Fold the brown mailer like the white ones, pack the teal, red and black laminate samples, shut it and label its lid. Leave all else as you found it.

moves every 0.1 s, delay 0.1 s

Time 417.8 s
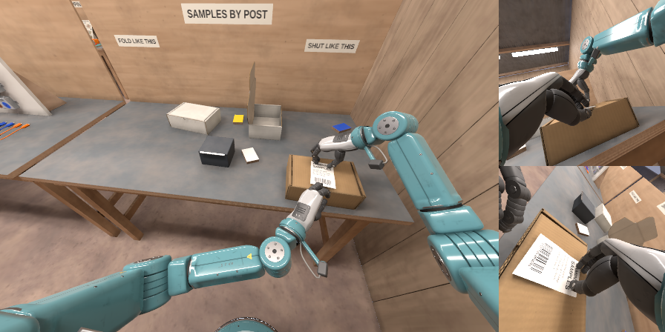C544 R565600356507598517416497554028t515526624i521569625m504568626e596579273 L554602318570550551489578439004t516462623i521443624m504442625e446607270 E508545

Ri501506501 L502517504491502501500t500498501i500503501m500504501
L504516510t500500502i500502501m500503501
Rt499496500 L506514514498500500500t500497500i500504500m500504500
L505508511t500495500i500506500m500505500
Rt499495500 Lt500492497i500506498m500503498
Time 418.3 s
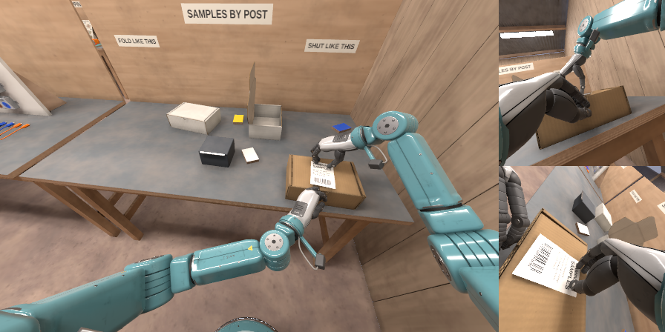C544 R565600356507598517416497554028t515526624i521569625m504568626e596579273 L556609322571556543487571431000t515460624i521445625m504447625e447607270 E508545

R501511500 Lt502481492i499513494m500505497
Lt504470485i498521489m501510495
Lt503477490i498516493m500507498
Lt502487495i499510496m500504499
Rt500498501 L501501501t501496498i499505498m499501500
L502501501t500502500i499501500m500499501
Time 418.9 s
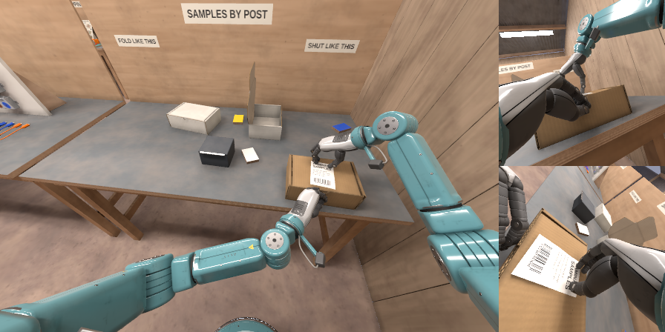C544 R565600356507598517416497554030t515524624i521569625m504568626e596579273 L556610322571556543487571430000t515454623i523449625m504451624e447607271 E508545

Rt500499501 Li499501500
hold
hold
R499510495498499499500
R497509489499498500500t501498500
R495509483498494500500 Lm500499500
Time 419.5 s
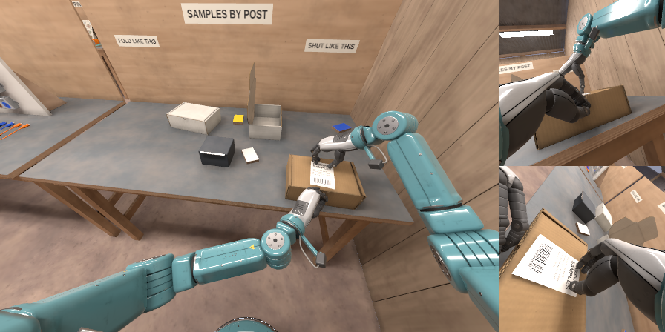C544 R565600355508598517416497554030t514524625i521570625m504568626e596579272 L556610322571556543487571430000t514457623i522448626m504450625e448607270 E508545

R494508478498491499500t502499500
R495508477498488499500t502500500i501501500 Lm500499500
R495508476498487499500i501498500
R495508476498486499500t503500501i502497500
R496507476498486499500i502496500
